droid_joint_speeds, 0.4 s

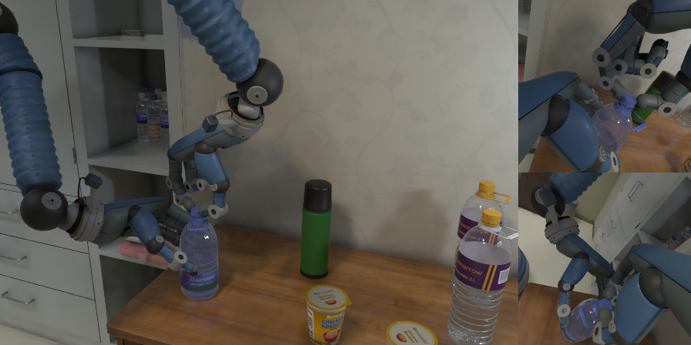R joints 125 -4 -14 90 -118 60 42, 656 -218 190, 0 0 -100, 2 100 0, 8, tips 30 51 175, 32 97 178, 11 72 102, -19 68 90. L joints 95 -9 41 100 12 69 24, 649 -215 95, 37 -73 -57, -89 -46 0, 72, tips 27 -25 198, 37 -124 200, 7 -124 200, -22 -118 194. Torso joints 204. Camera 74 -879 583, 72 61 -33, 65 -76 1

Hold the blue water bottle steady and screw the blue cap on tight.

[0.19, 0.05, 0.08, 0.46, 0.63, -0.57, 0.14, 1.00, 0.000, 0.000, 0.000, 0.000, 0.000, 0.000, 0.000, 0.000, 0.000, 0.000, 0.000, 0.000, 0.00, 0.00, 0.00, -0.01, 0.00, 0.00, 0.00, 0.63, 0.000, 0.000, 0.000, 0.000, 0.000, 0.000, 0.000, 0.000, 0.000, 0.000, 0.000, 0.000, 0.002]
